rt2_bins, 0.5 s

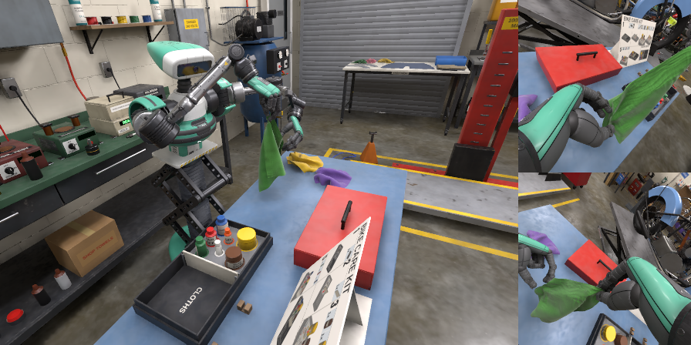R 546 -71 371, 0 -1 -100, 97 26 0, 0, tips 16 40 125, 24 49 125, 7 48 125, -10 43 56, -22 42 51. L 522 41 217, -34 -75 -56, -94 27 21, 20, tips 15 -30 124, 25 -65 126, 7 -64 125, -10 -41 62, -21 -39 56. Base. Camera 1036 -825 663, -51 70 -49, 82 57 -5

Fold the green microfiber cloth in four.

0 128 128 128 128 128 128 255 128 128 128 128 128 128 128 128 128 128 128 128 128 128 128 128 128 128 128 128 128 164 129 128 127 127 129 127 128 127 128 128 128 130 128 128 128 128 128 128
